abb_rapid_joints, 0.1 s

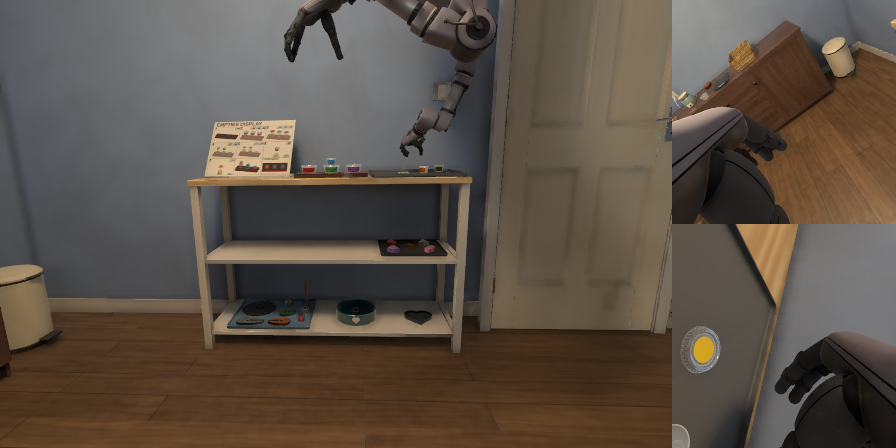R joints -58 17 81 -71 -52 91, -49 -512 896, -38 -62 -69, 85 -53 0, 52, tips 15 13 125, 23 80 126, 5 80 125, -11 40 66, -27 37 59. L joints -17 8 143 5 -89 7, 346 287 1141, 0 0 -100, -100 0 0, 96, tips 15 12 123, 26 -105 124, 5 -106 125, -16 -106 122, -40 -102 103. Torso joints 769. Base. Camera 279 1209 913, 3 -98 -20, -100 -2 -2
T_ROB_R: MoveAbsJ [-57.9,16.6,81.3,-71.2,-51.5,91.0], vmax, fine, tool0;
T_ROB_R: g_MoveTo 52.1;
T_ROB_R: Set_thumb [14.5,13.2,124.8];
T_ROB_R: Set_index [23.5,80.4,126.1];
T_ROB_R: Set_middle [5.0,80.3,125.4];
T_ROB_R: Set_ring [-11.3,39.9,65.7];
T_ROB_R: Set_little [-27.0,37.4,59.1];
T_ROB_L: MoveAbsJ [-17.0,8.4,143.0,4.9,-88.8,6.7], vmax, fine, tool0;
T_ROB_L: g_MoveTo 96.0;
T_ROB_L: Set_thumb [15.0,12.0,123.1];
T_ROB_L: Set_index [25.9,-105.4,124.4];
T_ROB_L: Set_middle [5.0,-106.2,125.3];
T_ROB_L: Set_ring [-16.1,-106.3,121.7];
T_ROB_L: Set_little [-39.7,-102.0,103.2];
Set_torso [768.9];
Set_base [0.0,0.0,0.0];

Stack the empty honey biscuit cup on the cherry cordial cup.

T_ROB_R: MoveAbsJ [-59.0,16.6,74.2,-75.1,-53.1,98.5], vmax, fine, tool0;
T_ROB_R: g_MoveTo 52.0;
T_ROB_R: Set_thumb [14.7,13.9,124.8];
T_ROB_R: Set_index [23.7,80.5,126.1];
T_ROB_R: Set_middle [5.0,79.9,125.4];
T_ROB_R: Set_ring [-11.3,39.9,65.8];
T_ROB_R: Set_little [-27.3,37.3,59.2];
T_ROB_L: MoveAbsJ [-17.0,8.3,143.0,4.8,-88.8,6.7], vmax, fine, tool0;
Set_base [0.0,-0.1,0.0];
